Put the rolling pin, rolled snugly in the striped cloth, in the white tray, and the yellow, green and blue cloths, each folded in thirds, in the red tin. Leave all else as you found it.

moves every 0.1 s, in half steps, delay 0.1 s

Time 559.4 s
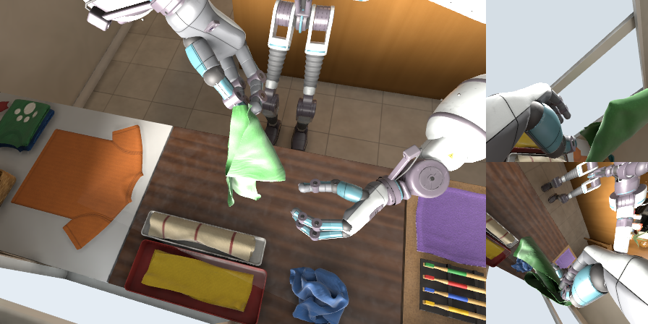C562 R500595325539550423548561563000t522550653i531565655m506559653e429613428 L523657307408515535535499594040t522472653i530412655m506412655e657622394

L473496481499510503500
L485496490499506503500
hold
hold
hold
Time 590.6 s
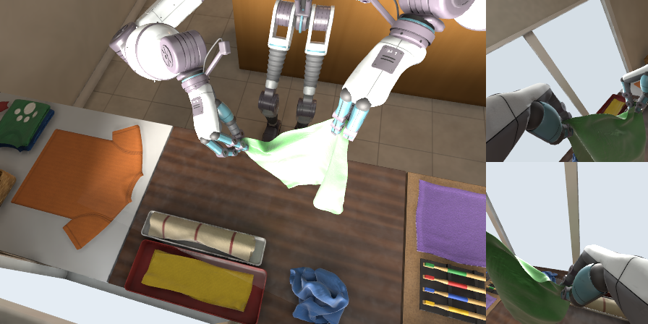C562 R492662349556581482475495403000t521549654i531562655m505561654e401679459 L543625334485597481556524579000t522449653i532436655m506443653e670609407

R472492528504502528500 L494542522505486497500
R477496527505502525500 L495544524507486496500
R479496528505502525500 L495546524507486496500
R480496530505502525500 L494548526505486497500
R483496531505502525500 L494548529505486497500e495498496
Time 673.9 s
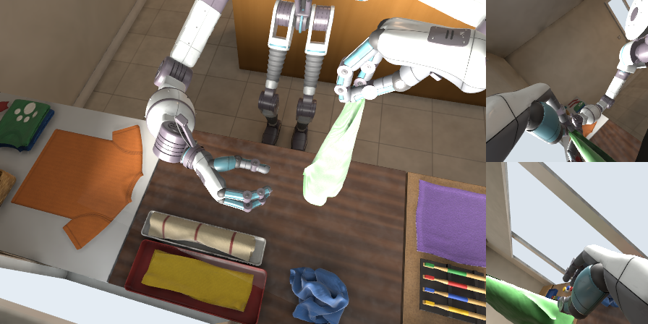C562 R506664324600510501501500400034t522531653i530585655m506585655e428711451 L542596333460591512579541454000t514443650i530445652m507433657e639615386

R507504505501506502500
R517508509500512500500
R525512516500518500500
R529514518502520499500
R533512520502522499500
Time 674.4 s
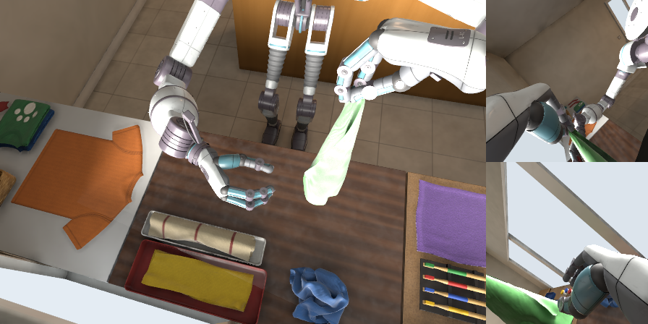C562 R508665325599510494494500400034t522531653i530585655m506585655e427713454 L542596333460591512579541454000t514443650i530445652m507433657e639615386

R534512519499522498500
R532512516499520498500
R532510512499518498500
R533510504500514500500
R533510502500512500500e530524499
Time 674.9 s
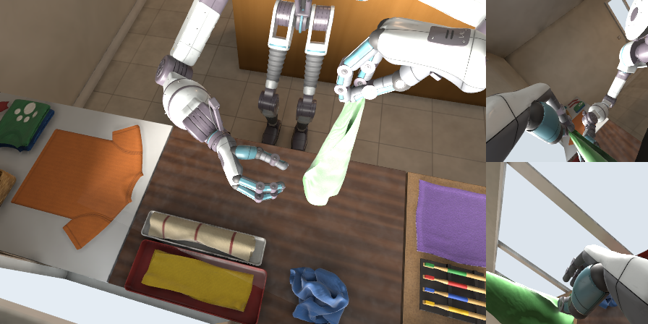C562 R516668329597509476476500403034t522531653i530585655m506585655e427719460 L542596333460591512579541454000t514443650i530445652m507433657e639615386

R531508498500510500500
R531506498500510500500
R533506497500508500500
R531506498500508500500
R524504498500508500500
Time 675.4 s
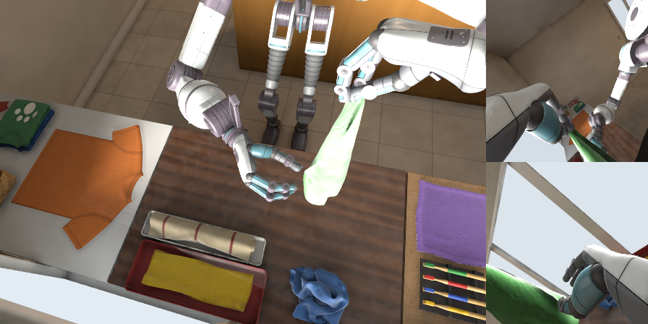C562 R524670329594509467467500406034t522531653i530585655m506585655e436725459 L542596333460591512579541454000t514443650i530445652m507433657e639615386

R518504499
R512504500
hold
hold
hold
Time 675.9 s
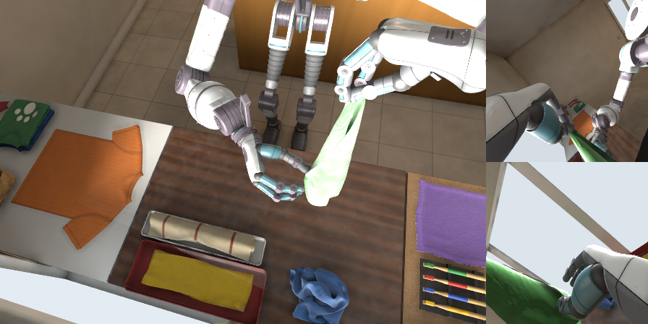C562 R528670328593509464464500407034t522531653i530585655m506585655e441729458 L542596333460591512579541454000t514443650i530445652m507433657e639615386

hold
hold
hold
hold
hold
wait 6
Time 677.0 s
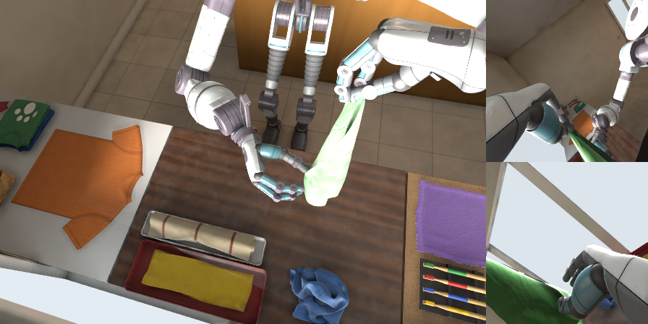C562 R528670328593509464464500407034t522531653i530585655m506585655e441729458 L542596333460591512579541454000t514443650i530445652m507433657e639615386

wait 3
R505500497499502498500
R510500494500504500500
R516500491500504500500
R517498490500504500500
R517500490500506500500
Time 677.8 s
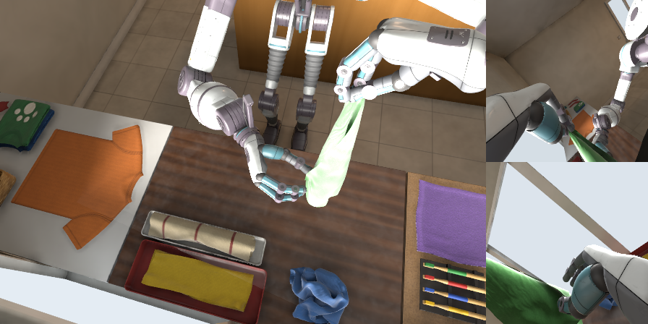C562 R529670327592509462462500407034t522531653i530585655m506585655e444730457 L542596333460591512579541454000t514443650i530445652m507433657e639615386

R518500492500506500500
R518500492
R516500491500504500500
R514500492500504500500
R510502494500504500500
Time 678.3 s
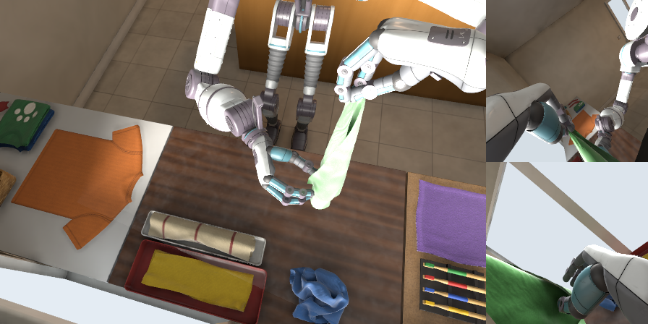C562 R534670324591509459459500409034t522531653i530585655m506585655e451732455 L542596333460591512579541454000t514443650i530445652m507433657e639615386

hold
R502500499
hold
hold
hold
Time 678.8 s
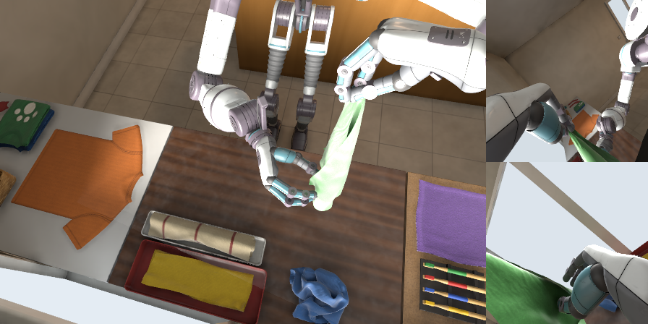C562 R535670324590509457457500410034t522531653i530585655m506585655e454733455 L542596333460591512579541454000t514443650i530445652m507433657e639615386

hold
hold
hold
hold
hold
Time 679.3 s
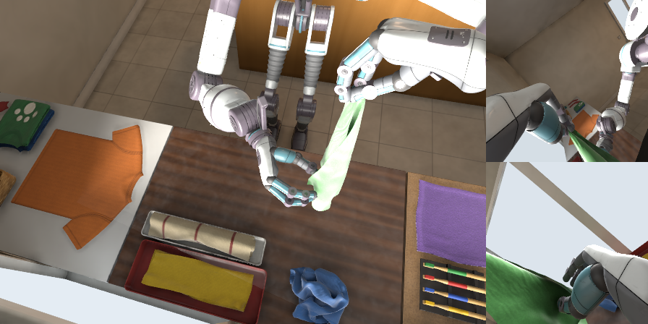C562 R535670324590509457457500410034t522531653i530585655m506585655e454733455 L542596333460591512579541454000t514443650i530445652m507433657e639615386

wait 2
R502500499500494500500
R502500496500488500500
R501500495500484500500
R501500495500480500500e444456484
R500500493500478500500
R500498493500478500500
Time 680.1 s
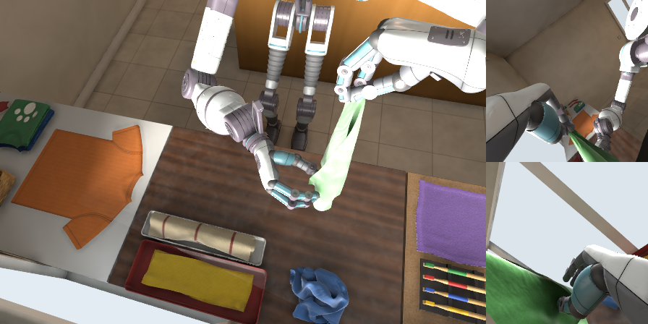C562 R536670323595509469469500405034t522531653i530585655m506585655e444724452 L542596333460591512579541454000t514443650i530445652m507433657e639615386

R503500494500478500500
R500500493500480500500e457450481
R500500496500482500500
R498498497500486500500
hold
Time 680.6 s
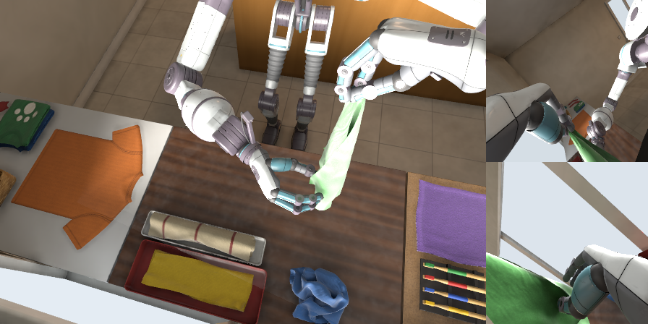C562 R537670322598509484484500401034t522531653i530585655m506585655e436715448 L542596333460591512579541454000t514443650i530445652m507433657e639615386

hold
hold
R500500500
hold
hold
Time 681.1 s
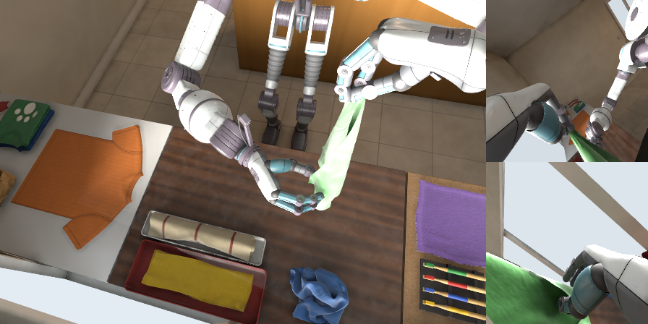C562 R537670322599509487487500401034t522531653i530585655m506585655e435714447 L542596333460591512579541454000t514443650i530445652m507433657e639615386

hold
hold
hold
hold
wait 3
R499500503500506500500t500502500i500497500m500497500
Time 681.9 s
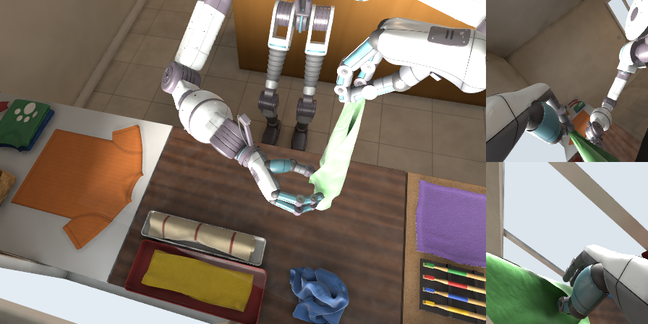C562 R537670322599509487487500401034t522531653i530585655m506585655e435714447 L542596333460591512579541454000t514443650i530445652m507433657e638615386

R499502505500510500500t500504500i500494500m500495500
R497502511500516500500t500504500i500494500m500495500
R498502513500518500500t500504500i500494500m500495500
R500500516500522500500t500503500i500494500m500495500
R499500514500522500500t500503500i500494500m500495500
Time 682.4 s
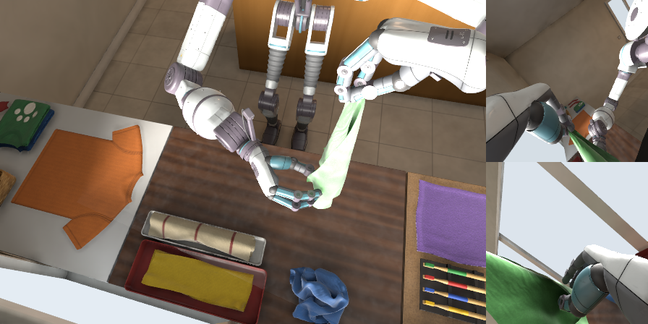C562 R536671324597509478478500403024t522535653i530579655m506579655e437718450 L542596333460591512579541454000t514443650i530445652m507433657e638615386

R499502514500524500500t500504500i500494500m500495500
R496502514500522500500i500493500m500495500
R499502514500522500500t499504500i500493500m500495500
R498500513500520500500t499504500i500493499m500495499
R502502511500516500500t500504500i500493499m500495500
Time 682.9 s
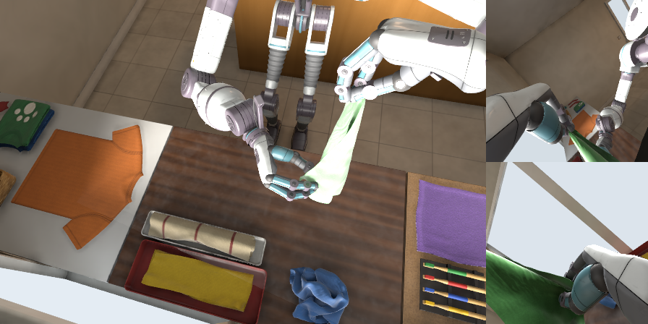C562 R534671326591509459459500409010t522540653i530569655m506571655e449731456 L542596333460591512579541454000t514443650i530445652m507433657e638615386

R501502506500512500500t500505500i500494499m500495500
Rt500505500m500495500
Rt500505500i500497500m500494500
R498498501t500506500m500494500
Rt500504499i500498499m500499499e493496500
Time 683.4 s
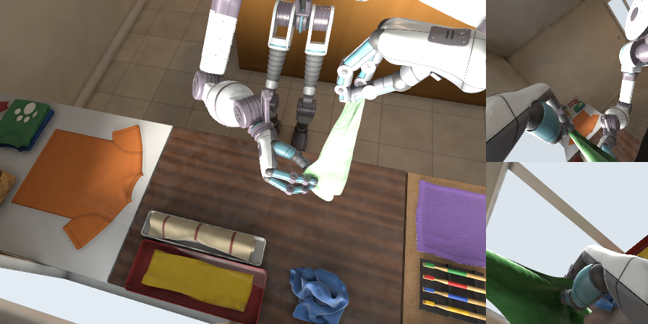C562 R534671327587509451451500413000t522544654i530564655m506564655e456736458 L542596333460591512579541454000t514443650i530445652m507433657e638615386

Rt501516495i499489496m500495497
R500500500t502527490i498482493m500491495
Rt503534486i498477490m501488494
hold
hold
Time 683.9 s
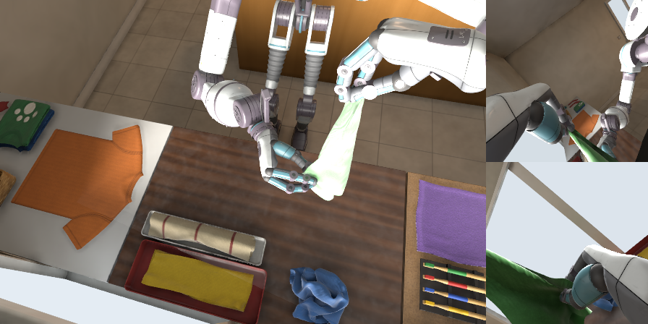C562 R534671328587509451451500413000t521544654i529563655m506563655e455736458 L542596333460591512579541454000t514443650i530445652m507433657e639615386

hold
hold
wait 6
R492498502500500504500 L500502500500496500500
R484498505502500508500 L503506501502488499500
R475494510504500511500 L504510500502482496500
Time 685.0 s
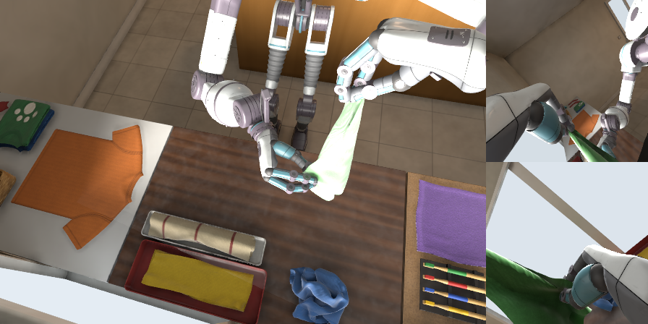C562 R534671328587509451451500413000t522544654i531562655m507563655e455736458 L542596333460591512579541455000t514443650i530445652m507433657e639615386

R475494512505498513500 L505512501502478496500
R470492513505498516500 L505512501502476496500
R467494510506498518500 L507514500503474498500
R465494511507498517500e442462496 L506514499505472497500
R464492514507498517500 L506516499504472495500
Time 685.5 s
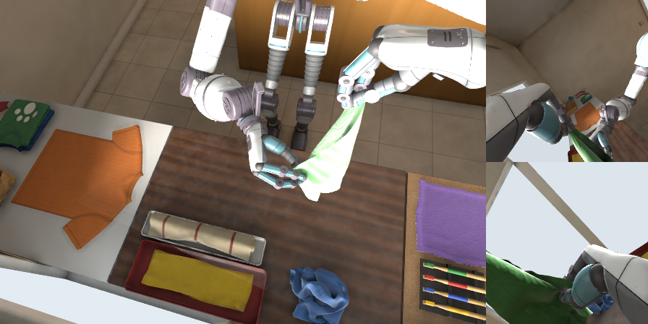C562 R527670330585521453452498412000t522544654i531562655m507563655e444730457 L543599333461592506588539471000t515443650i530444652m507433657e648617390

R464492514507498519500 L504514500502472496500e541498523
R464492514507498519500 L505516501502472496500e543496526
R466492513506498518500 L505514501502472496500e541494527
R469492514505498516500 L505514501502474496500
R471494510506498515500 L504510500503476498500
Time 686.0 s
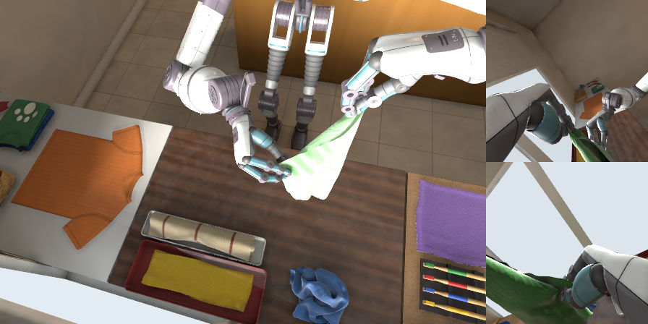C562 R518669334582537455454495412000t522544654i531563655m507563655e432721457 L544603332464593501593536495000t515443650i530444652m507434657e658617395

R474496508505498513500 L503512498503480498500
R478496506504500511500 L503508498503484498500
R484498505503500510500 L502506499501486497500
R490496503
L501500502
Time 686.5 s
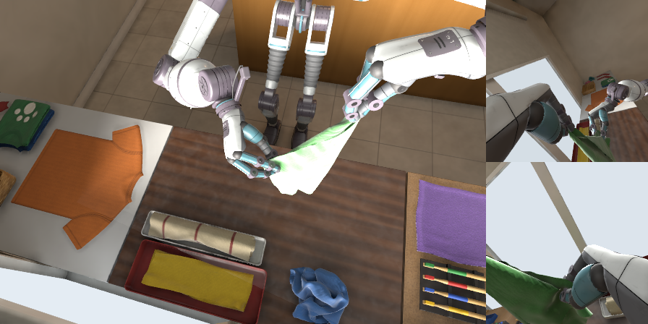C562 R512668336577547457455494411000t522544654i531563655m507563655e425714457 L545606332467594497594533511000t515443650i530444652m507434657e663616399

hold
hold
hold
hold
L500500500
